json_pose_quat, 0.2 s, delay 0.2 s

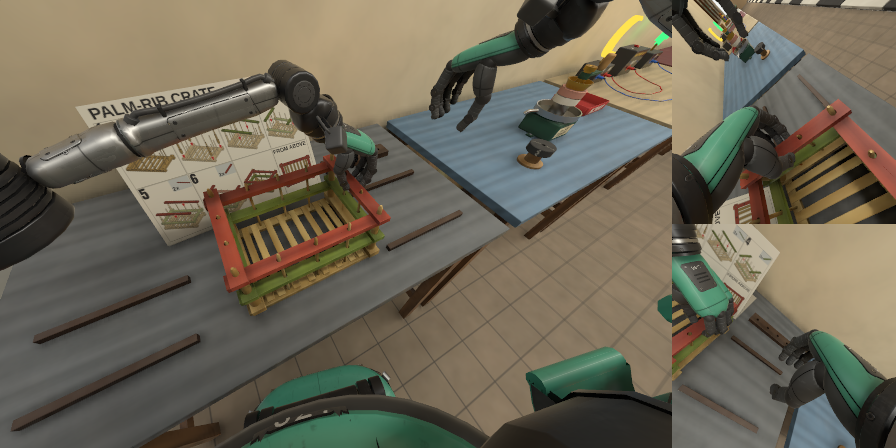R 490 -330 266, 0 0 -100, 94 34 0, 40, tips 15 19 124, 21 74 125, 4 75 126, -13 75 122, -27 76 110. L 477 -149 147, 1 0 -100, -20 98 0, 20, tips 15 -31 124, 21 -66 125, 5 -66 125, -12 -65 122, -28 -64 109. Base. Head -14 44. Camera 135 -19 464, 60 -17 -78, -23 -97 3
{"right": {"position": [0.490, -0.330, 0.266], "rotation": [0.001, -0.573, -0.819, -0.001], "gripper": 0.040, "thumb": [0.015, 0.019, 0.124], "index": [0.021, 0.074, 0.125], "middle": [0.004, 0.075, 0.126], "ring": [-0.013, 0.075, 0.122], "little": [-0.027, 0.076, 0.110]}, "left": {"position": [0.477, -0.149, 0.147], "rotation": [0.007, -0.100, 0.995, -0.001], "gripper": 0.020, "thumb": [0.015, -0.031, 0.124], "index": [0.021, -0.066, 0.125], "middle": [0.005, -0.066, 0.125], "ring": [-0.012, -0.065, 0.122], "little": [-0.028, -0.064, 0.109]}, "base": [0.000, 0.000, 0.000], "head": [-0.237, 0.772]}

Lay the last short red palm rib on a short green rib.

{"right": {"index": [0.021, 0.073, 0.125], "little": [-0.027, 0.077, 0.110]}, "left": {"position": [0.477, -0.147, 0.155], "rotation": [0.007, -0.102, 0.995, -0.001], "gripper": 0.025, "thumb": [0.016, -0.028, 0.124], "index": [0.021, -0.069, 0.125], "middle": [0.004, -0.069, 0.125], "ring": [-0.012, -0.067, 0.122], "little": [-0.028, -0.067, 0.109]}}
